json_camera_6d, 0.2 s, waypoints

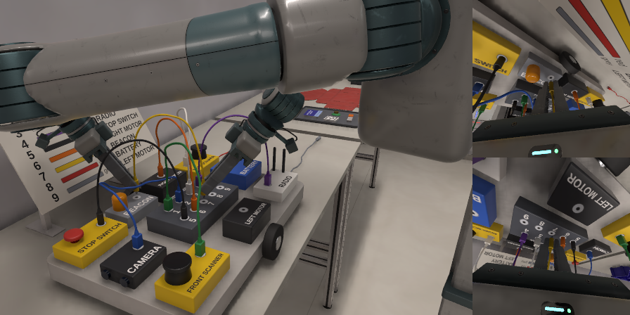R -66 65 876, -63 70 34, -7 38 -92, 12. L -252 62 915, 49 73 48, -32 -37 87, 12. Base. Camera 542, 0 -92 -39
{"right": {"position": [-0.066, 0.065, 0.876], "rotation": [0.776, 0.602, 0.189, -0.072, 0.382, -0.921], "gripper": 0.012}, "left": {"position": [-0.252, 0.062, 0.915], "rotation": [-0.811, 0.582, -0.051, -0.319, -0.367, 0.874], "gripper": 0.012}, "base": [0.000, 0.000, 0.000]}

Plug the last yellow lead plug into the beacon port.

{"right": {"position": [-0.065, 0.073, 0.881], "rotation": [0.772, 0.605, 0.197, -0.071, 0.390, -0.918], "gripper": 0.000}, "left": {"position": [-0.253, 0.070, 0.919], "rotation": [-0.811, 0.582, -0.051, -0.319, -0.368, 0.873], "gripper": 0.000}, "base": [0.000, 0.000, 0.000]}
